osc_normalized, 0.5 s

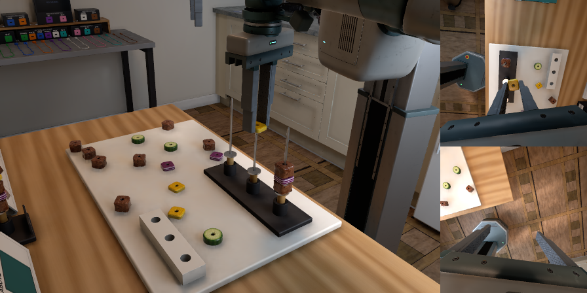R 450 -369 294, 0 0 -100, -14 -99 0, 128. L 512 333 214, 0 0 -100, 88 47 0, 30. Base. Camera 775 935 496, -27 -85 -46, -95 30 1

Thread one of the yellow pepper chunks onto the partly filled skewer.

[-0.003, 0.004, 0.002, 0.000, 0.000, 0.000, -1.00, -0.203, 0.194, 0.108, -0.006, -0.006, -0.228, 0.55, 0.000, 0.000, 0.000]
